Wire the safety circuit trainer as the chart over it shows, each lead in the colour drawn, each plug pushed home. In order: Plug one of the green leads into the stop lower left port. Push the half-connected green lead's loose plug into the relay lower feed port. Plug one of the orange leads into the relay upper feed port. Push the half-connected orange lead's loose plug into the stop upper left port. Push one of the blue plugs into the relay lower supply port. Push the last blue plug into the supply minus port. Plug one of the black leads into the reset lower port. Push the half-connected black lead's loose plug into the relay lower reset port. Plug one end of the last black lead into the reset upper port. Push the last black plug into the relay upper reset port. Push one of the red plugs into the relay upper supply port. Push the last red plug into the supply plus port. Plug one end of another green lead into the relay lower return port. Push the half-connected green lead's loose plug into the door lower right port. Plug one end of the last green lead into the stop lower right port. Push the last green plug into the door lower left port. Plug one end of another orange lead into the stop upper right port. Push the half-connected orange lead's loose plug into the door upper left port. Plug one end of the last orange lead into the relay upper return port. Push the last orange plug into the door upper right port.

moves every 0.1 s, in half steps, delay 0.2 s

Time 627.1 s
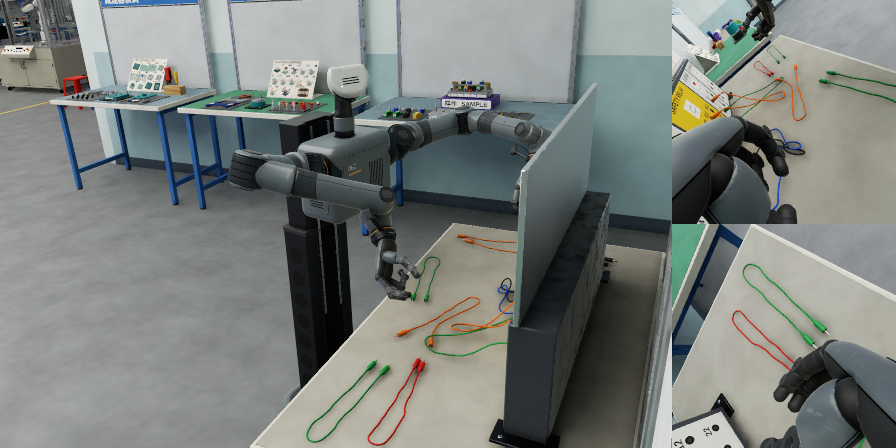C523 R530678577567524430447582478036t517521623i526573625m506574625r487540567e439609610 L633681695499600500554500584014t517475608i526432609m506456575r487460567e603631790

R561500548500488500500e571482490 L574544564500466500500
R537500527500492500500 L581554535502464499500
R513502510 L586562508502464499500
R503500500 L583564480502468499500
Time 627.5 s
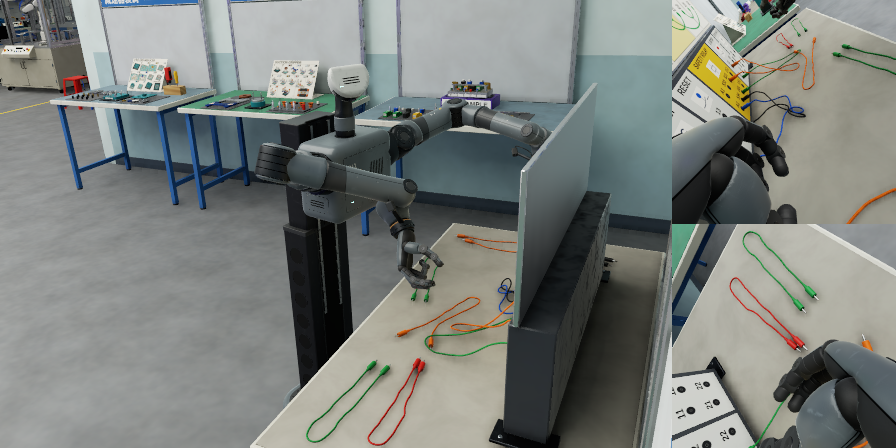C523 R547678590574524437449582472036t517521623i526573625m506574625r487540567e456605605 L646688713499600499533501595014t517475608i526432609m506456575r487460567e597627798

L583564460500472497500e537560447
L579564445500476497500e539558430
L574560436500478497500
L569558430500478497500
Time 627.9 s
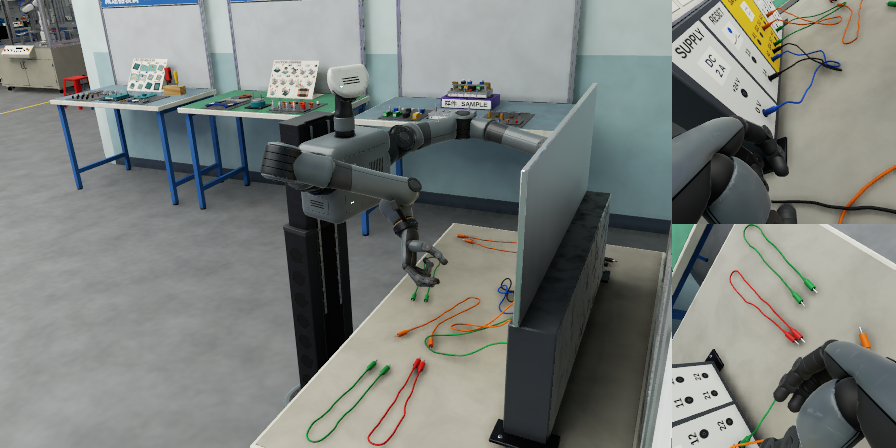C523 R549678591574524438450582472036t517521623i526573625m506574625r487540567e459605605 L665701710499600500509500600014t517475608i526432609m506456575r487460567e604638790

L567554426500480497500
L553542438500486497500
L537530453500490497500
L517514473
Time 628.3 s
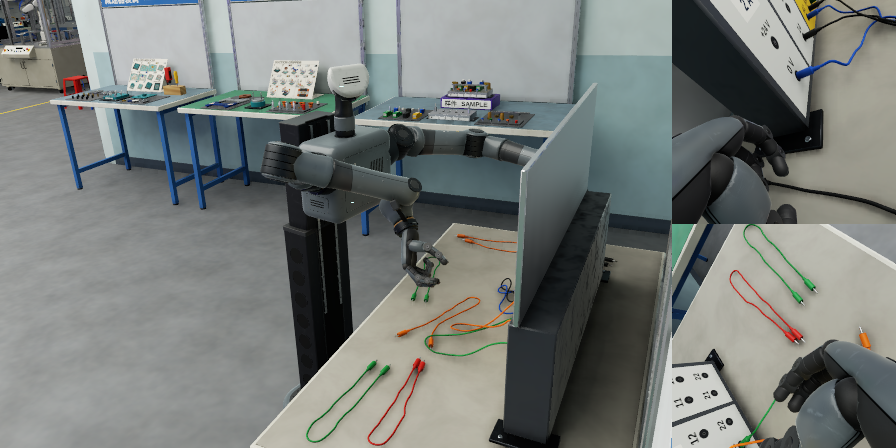C523 R549678591575524438450582472036t517521623i526573625m506574625r487540567e459605605 L680714697499600500493500600014t517475608i526432609m506456575r487460567e610650771

L504502489
hold
hold
L484524502t501498500i500503500
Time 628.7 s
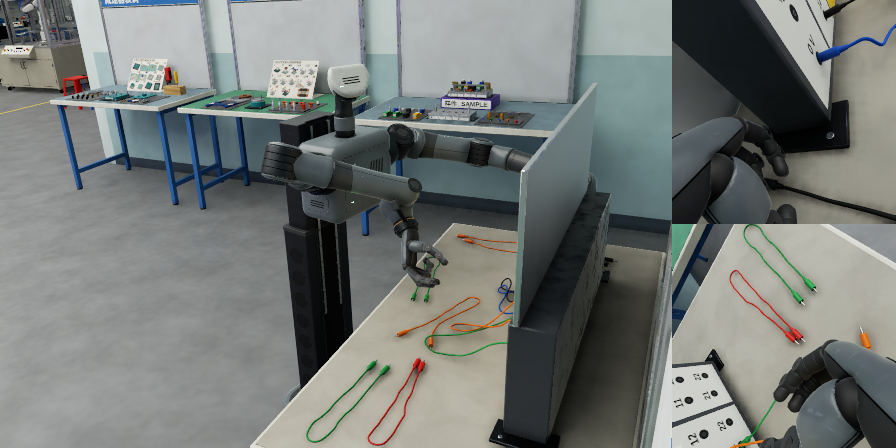C523 R549678591575524438450582472036t517521623i526573625m506574625r487540567e459605605 L685719691499600500488500599014t517475608i526432609m506456575r487460567e612653760

L468548505500498497500t500496500i499505500
L472554507
L487542503t500499499i500501499e498508504
L497522500t501497498i500503498m500500498r500500498e501504494
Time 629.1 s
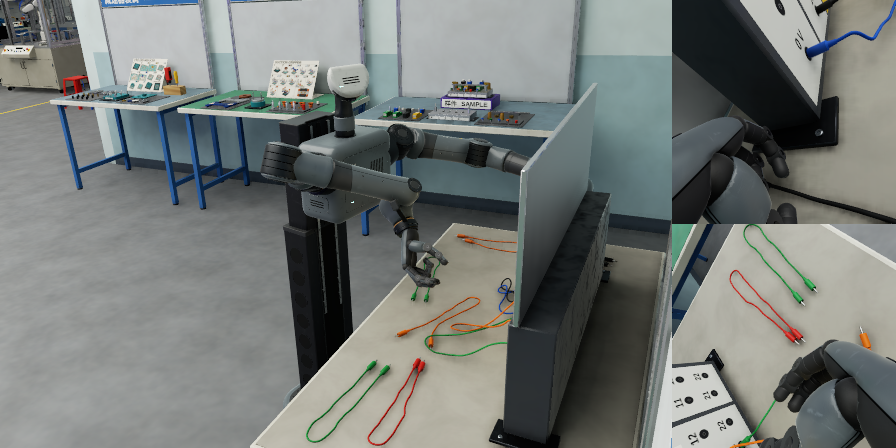C523 R549678591575524438450582472036t517521623i526573625m506574625r487540567e459605605 L682723691500600500488500599011t517473608i526435609m506456575r487460567e611655764

Lt500499500i500500501m500500501r500500501
R502502499 Li500503500m500500499r500500499
Lt500496499i499505499m500500497r500500498
Lt501494498i500508497
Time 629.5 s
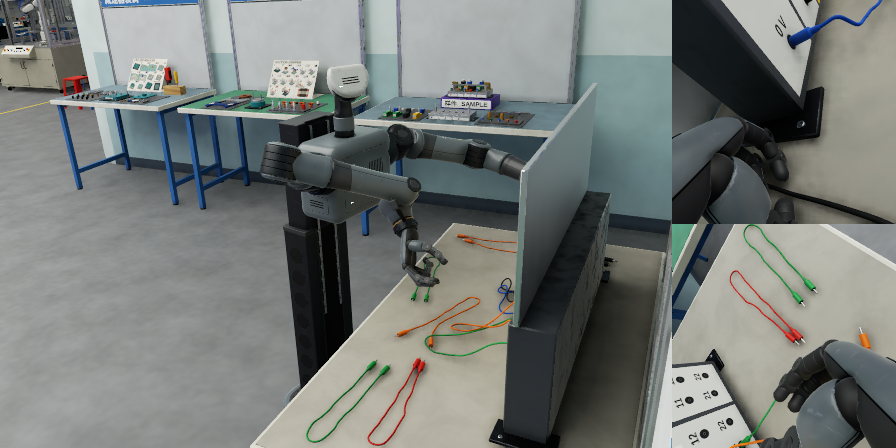C523 R549678591575524438450582472036t517521623i526573625m506574625r487540567e459605605 L680728691501600500487500599006t518470606i525438607m506456574r487460566e610656765

Lt501493498m500500497r500500497
Lt501494499i500505499m500500497r500500497
L499492498t500495500i499504500m500500497r500500497
L497482502t500496500i500504500m500500497r500500497
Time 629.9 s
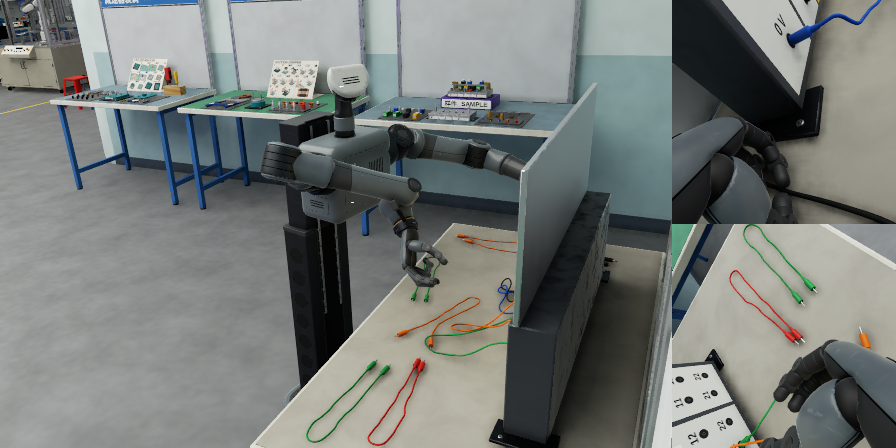C523 R549678591575524438450582472036t517521623i526573625m506574625r487540567e459605605 L680729692501600500487500599000t518465605i525445605m506456571r487460564e610656765

L488472514t500495499i500505499m500500497r500500497
L474472528t500494498i499506498m500500497
L456480548m500500497r500499498
L443490560t500493497i499507497r500499498
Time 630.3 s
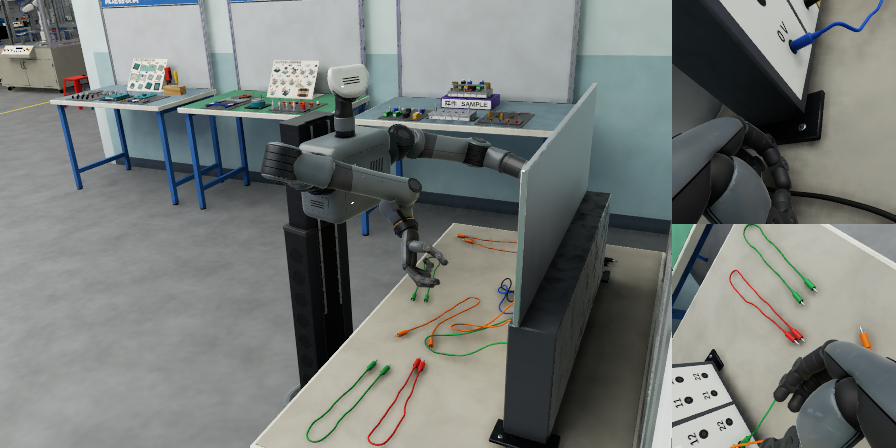C523 R549678591575524438450582472036t517521623i526573625m506574625r487540567e459605605 L679726693501600500488500599000t518462606i524448607m506456567r487460560e610654768

L437494565m500499498
L436496561t500492497r500499499e470450572
L432498556i499507496
L430496553r500499499
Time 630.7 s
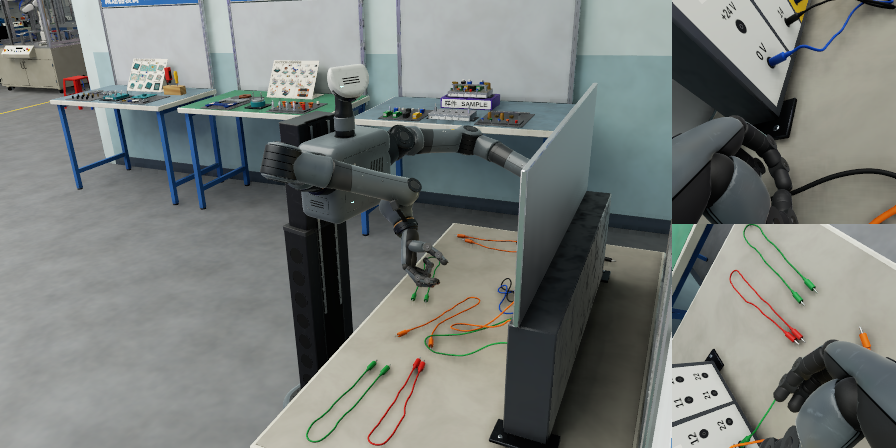C523 R549678591575524438450582472036t517521623i526573625m506574625r487540567e459605605 L670723703502600500488500599000t518462607i524449608m506456564r487459558e605647786

L425496547t500491496i499508496
L423496541
L418498529
L417500518i499508495
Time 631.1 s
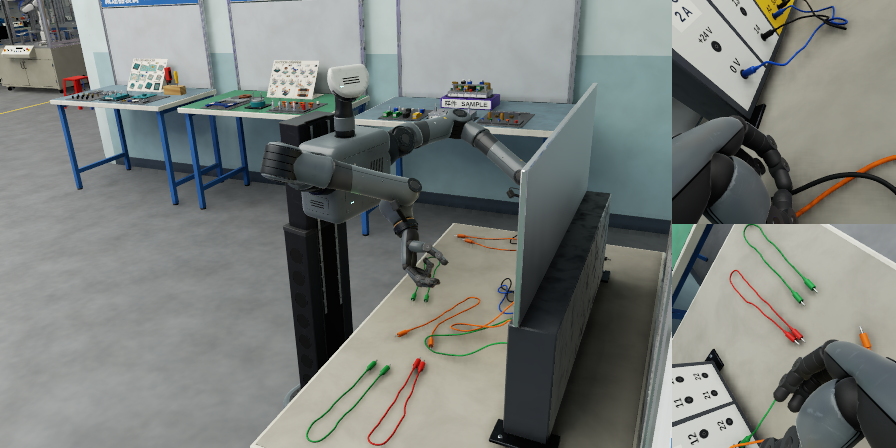C523 R549678591575524438450582472036t517521623i526573625m506574625r487540567e459605605 L653722716502600500488500599000t518462607i524449608m506455563r486458556e598635799

L417502502
L418504486
L421504468t501490495
L425506454
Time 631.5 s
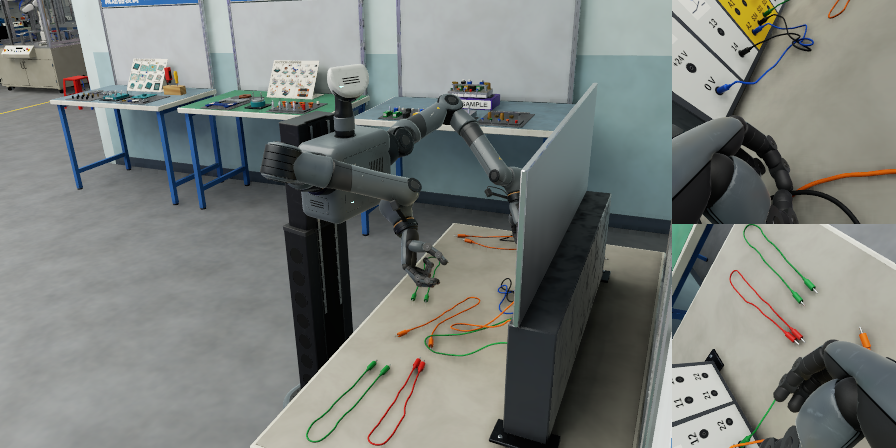C523 R549678591575524438450582472036t517521623i526573625m506574625r487540567e459605605 L636722720501600500488500599000t518462608i524449609m506455563r486457556e591623803

L434506440
L443508435i499509495
L457512442
L468518456
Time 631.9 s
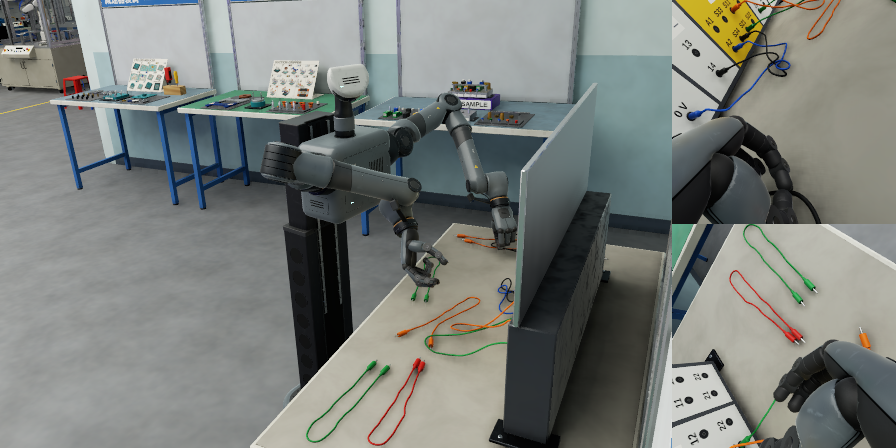C523 R549678591575524438450582472036t517521623i526573625m506574625r487540567e459605605 L619723711501600501488499599000t518462608i524449609m506455563r486457556e591625804

L482520474
L493520491t501489494
L498514501i499509494
hold
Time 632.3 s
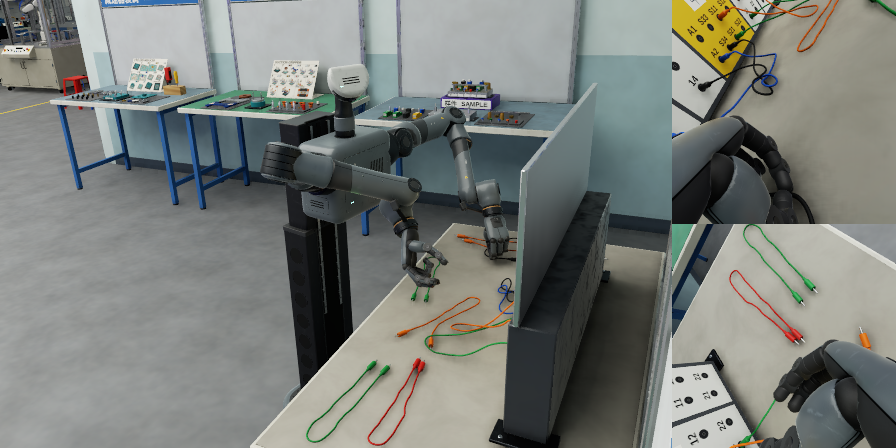C523 R549678591575524438450582472036t517521623i526573625m506574625r487540567e459605605 L612725702501600500488500599000t518462608i524450609m506455563r486457556e594636803

hold
hold
Lt501492495i500506495m500500501r500500501
Lt500502499i501494499m500501505r500501505
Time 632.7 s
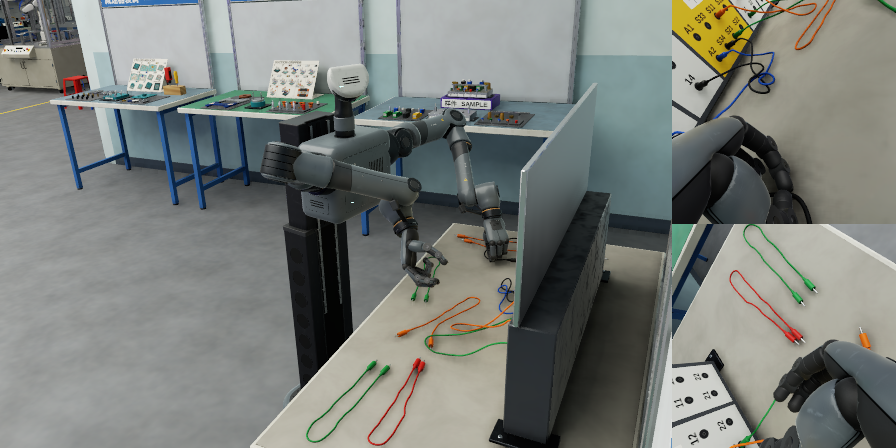C523 R549678591575524438450582472036t517521623i526573625m506574625r487540567e459605605 L612727701501600500488500599000t518462608i524450609m506455563r486457556e594638803

Lt500514500i502481500m500501508r500503507
Lt499519501i502479501m500499507r500501506
Li502483501m500500506r500500506
L500500500t499512501i501491500m500500504r500500504
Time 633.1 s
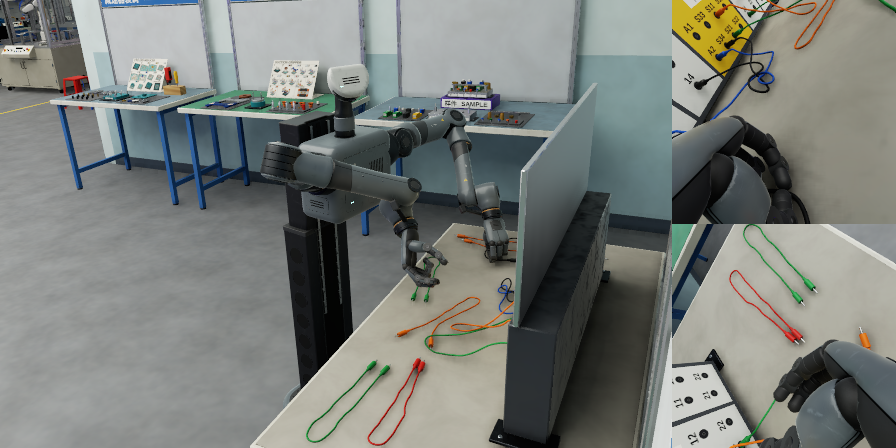C523 R549678591575524438450582472036t517521623i526573625m506574625r487540567e459605605 L612728701501600500488500599000t518465607i525443608m506456568r487459561e594638803

Lt500508500i501494500m500501503
Lt500506499
L500492500i500499500
L500476500t500498499i500501500
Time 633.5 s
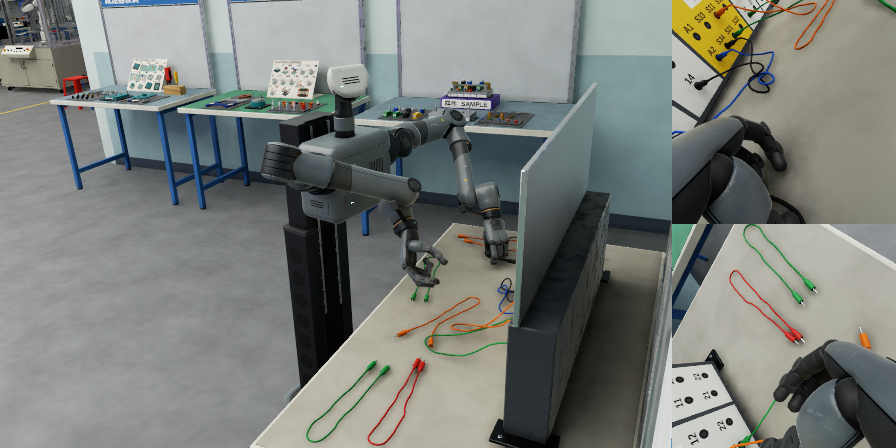C523 R549678591575524438450582472036t517521623i526573625m506574625r487540567e459605605 L612728701501600500488500599025t517482608i526426609m506456574r487460566e594638803

L512458496t501493499i500505499m500500498r500500498
L531446491t501490499i500508498m500500497r500500497
L562452481t500500501i500500501m500500501r500500501
L593474472500500503500t499503501m500500502r500500502
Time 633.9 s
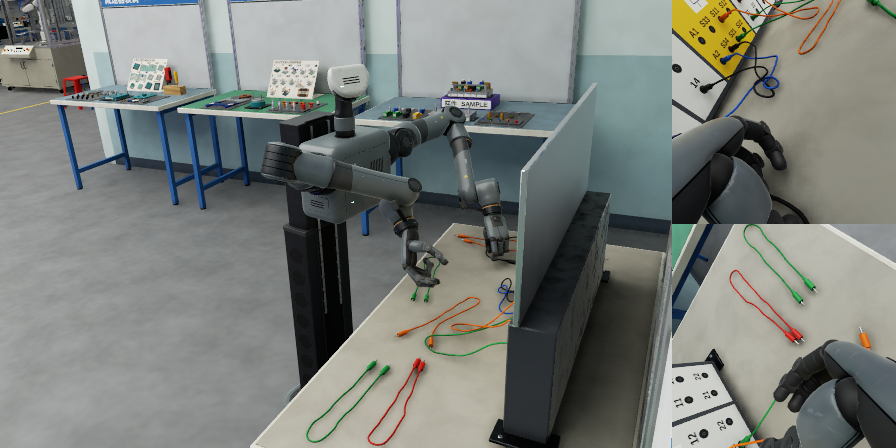C523 R549678591575524438450582472036t517521623i526573625m506574625r487540567e459605605 L613723701501600500488500599024t517482607i526426608m506456575r487460566e594634803

L599498470
L583512475t500501500
L552514485
L521506494
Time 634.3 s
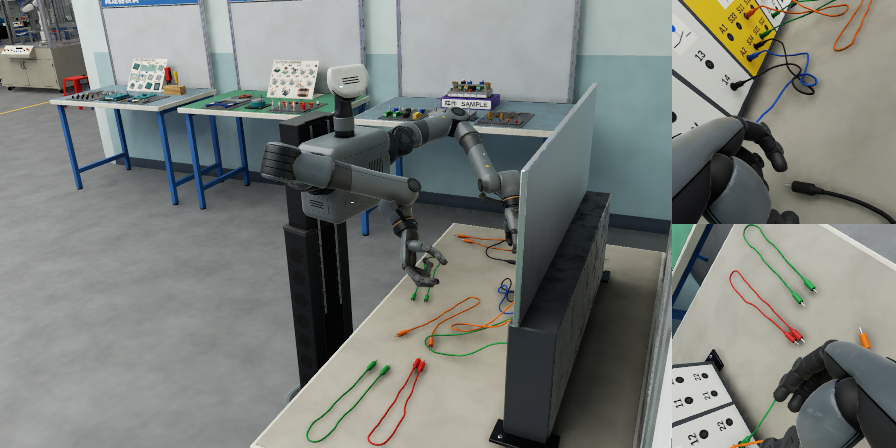C523 R549678591575524438450582472036t517521623i526573625m506574625r487540567e459605605 L630717696500600500488500599023t517481608i526426609m506456575r487460567e598636798

hold
hold
hold
hold
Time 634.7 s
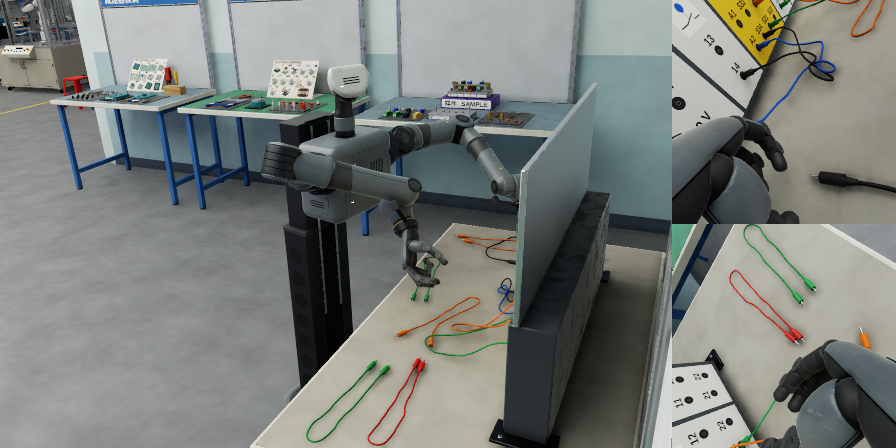C523 R549678591575524438450582472036t517521623i526573625m506574625r487540567e459605605 L637719694499600500488500599023t517481608i526426609m506456575r487460567e601641795

hold
R500500500 L501500502
hold
hold
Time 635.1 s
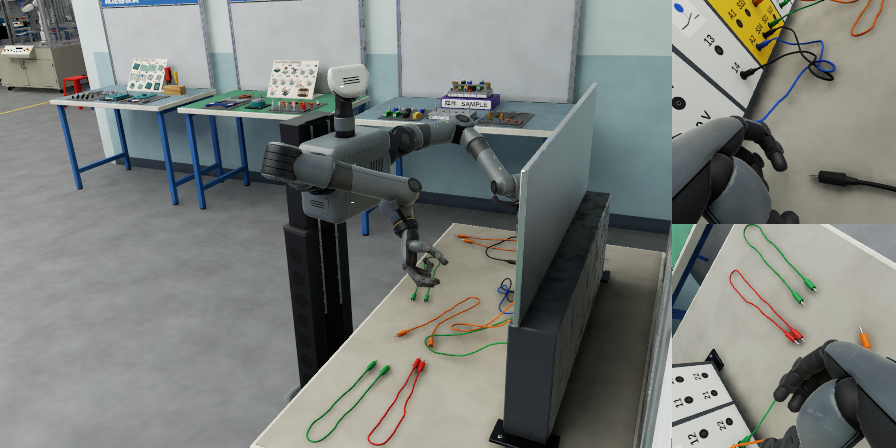C523 R549678591575524438450582472036t517521623i526573625m506574625r487540567e459605605 L637719694500600500488500599023t517481608i526426609m506456575r487460567e601641795

hold
L485512494500522500500t500495500i500505500
L470522488500544500500
L462528481500554500500i500505500e516524472
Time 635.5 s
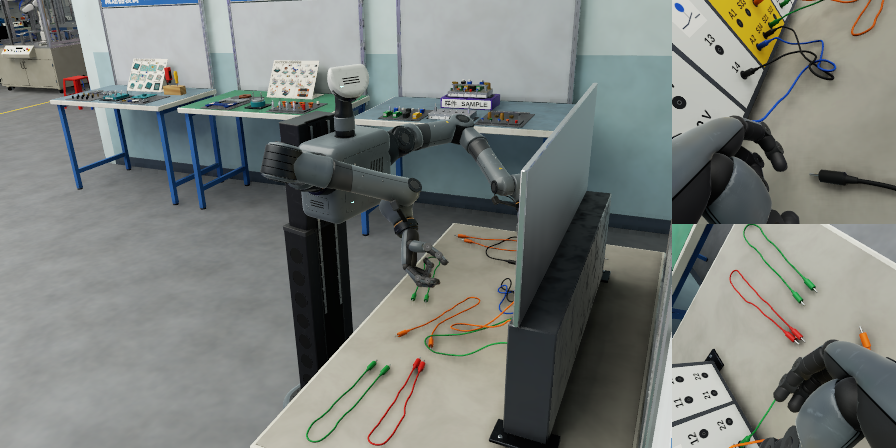C523 R549678591575524438450582472036t517521623i526573625m506574625r487540567e459605605 L637719694500600500489500599023t517481608i526426609m506456575r487460567e601641795

L465530482500552500500t500498500i500503500e515530470
L477532487500534500500
L490532497500514500500t500498500
L498520501t500501499i500503499m500500499
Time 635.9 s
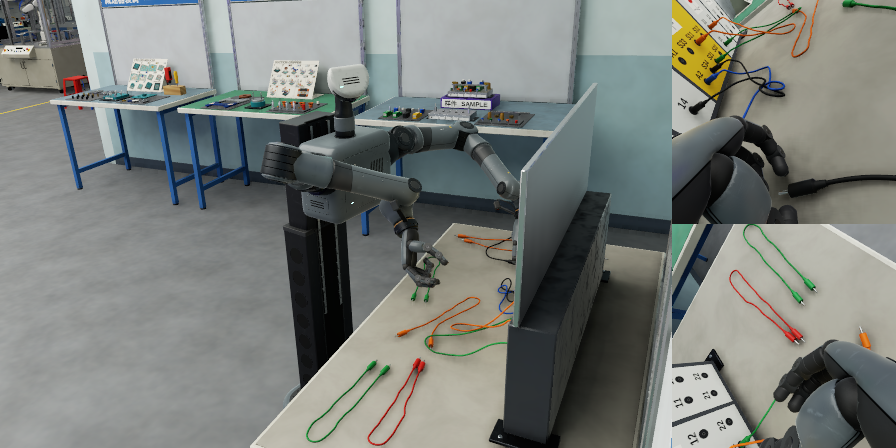C523 R549678591575524438450582472036t517521623i526573625m506574625r487540567e459605605 L629725690500600500526500597015t517476608i526432609m506456575r487460567e603646790

Lt500498499i500505499m500500497r500500498
Lt500495499i499507498r500500497
R503500500 Lm500500497
Lt501495499i500505499m500500497r500500497
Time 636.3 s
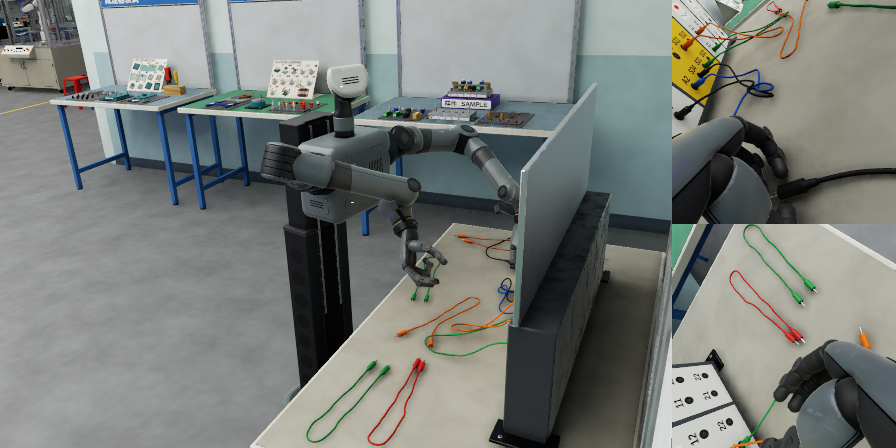C523 R549678591575524438450582472036t517521623i526573625m506574625r487540567e459605605 L629728690500600499529500596012t517475607i526436608m506456573r487460566e604649788

Lt501494499i500505499m500500497r500500497
L500502500t501494499i500505499m500500497r500500497
L500492500t500494499i499505499m500500497r500500497
L500476500t500494499i499505499m500500497r500500497
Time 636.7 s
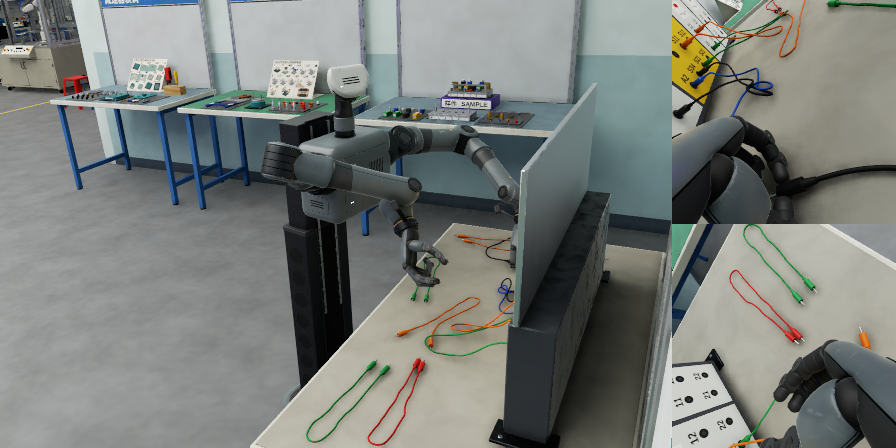C523 R549678591575524438450582472036t517521623i526573625m506574625r487540567e459605605 L629728691500600500529500596002t518468605i525443606m506456570r487460562e604649788

L504448505499494498500t500494499i499506498m500500497
L509420511498490497500t501493498i499507497m500500497r500499498
L512398518496486495500i499508497
L517382522497480492500t502492498m500499498r500499499
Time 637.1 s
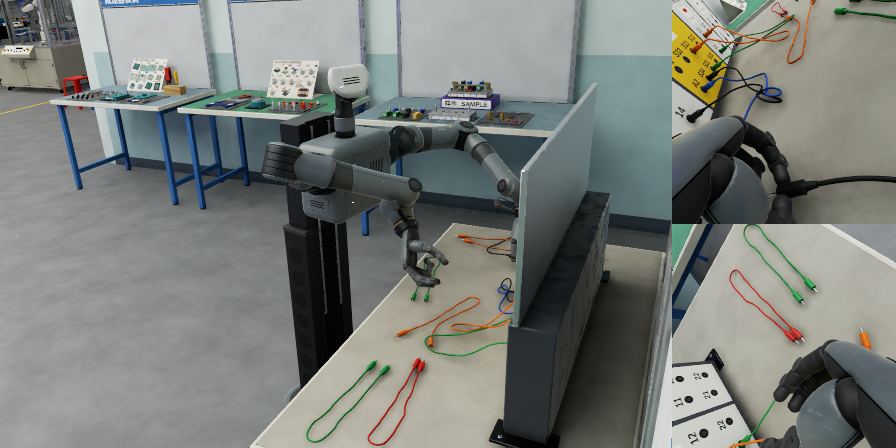C523 R550678591575524438450582472036t517521623i526573625m506574625r487540567e459605605 L630721691501600499526500597000t517467606i525444607m506456566r487460559e603646790

L519376523497478492500t502492497r500499499
L520374525497478492500t502491497i499508496r500499499
L520376525497478492500r500499499
L520374525497478492500
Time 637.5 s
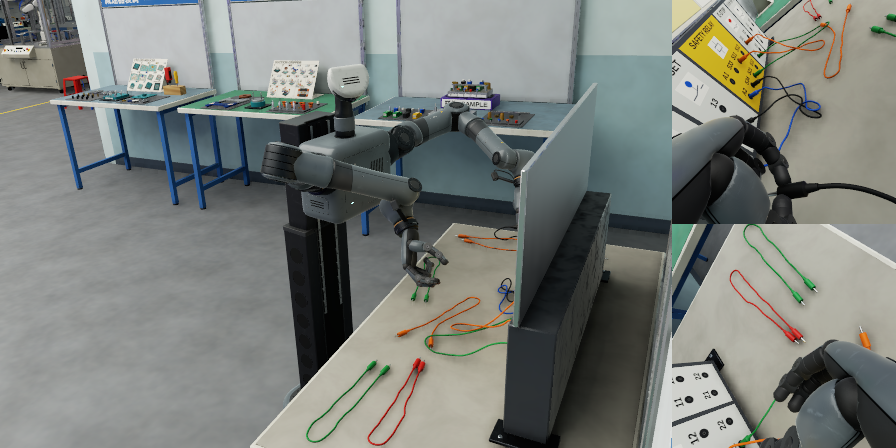C523 R549678591575524438450582472036t517521623i526573625m506574625r487540567e459605605 L633696696507600497512502599000t517466607i525444608m506455564r487458557e598630798

L519374523497478492500
L520374525497478492500
L520374525496482488500
L521376527496486485500
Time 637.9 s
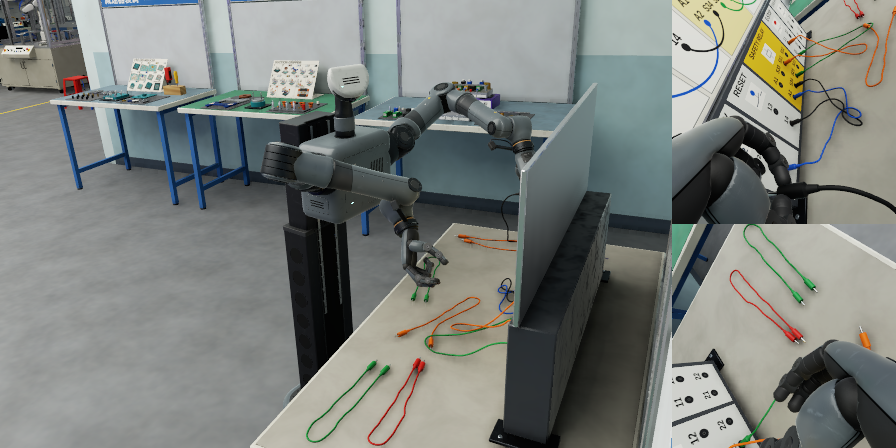C523 R549678591575524438450582472036t517521623i526573625m506574625r487540567e459605605 L638669701514599496496505600000t516466607i525444608m506455563r486457556e588613803

L522378528495492481500e463474514
L522378528496498475500
L524378527496500473500
L524380527494500474500
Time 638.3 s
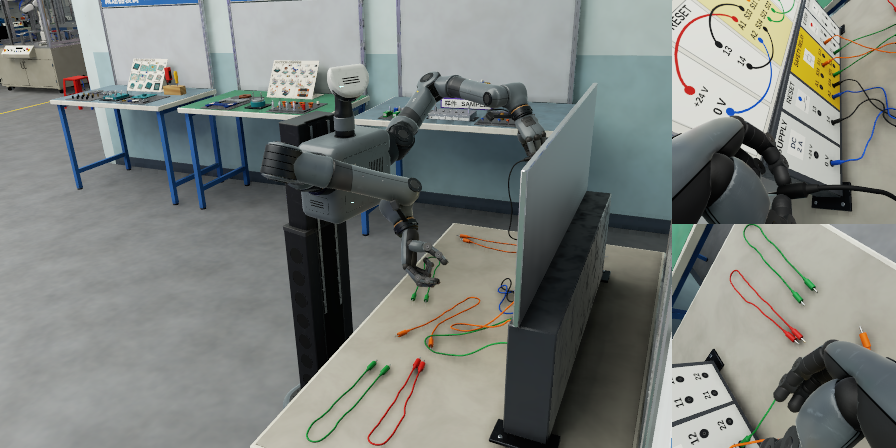C523 R549678591575524438450582472036t517521623i526573625m506574625r487540567e459605605 L642645706524597495488509599000t516466607i525444608m506455563r486457556e578604805

L524378527494500474500
L524380527496500473500
R500500500 L523380525497500474500
L518384519496500475500
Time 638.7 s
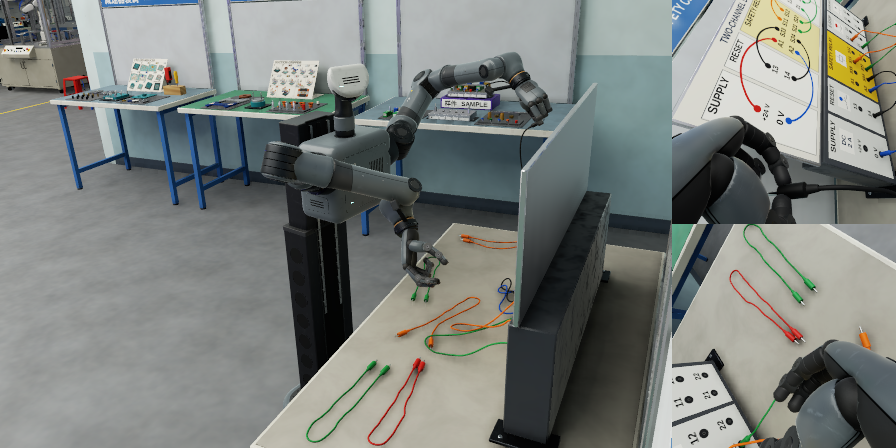C523 R549678591575524438450582472036t517521623i526573625m506574625r487540567e459605605 L648619712543590491490515598000t516466607i525444608m506455563r486457556e574602807

L512384511495500478500
L505386503497500480500
L503388500497500480500
L503390500495498481500t503492497i499509495
